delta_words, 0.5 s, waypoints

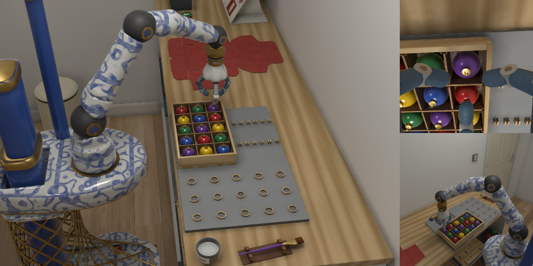R 51 1090 1564, -1 100 0, 90 1 -44, 41, tips 0 -29 133, 25 14 134, -24 14 133. Base. Camera 1191, 0 63 78, 100 0 0

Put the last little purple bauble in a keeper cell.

R left 26 up 90 away 10 ccw 2 open 29t500485512i512507512m487507512 B500500500
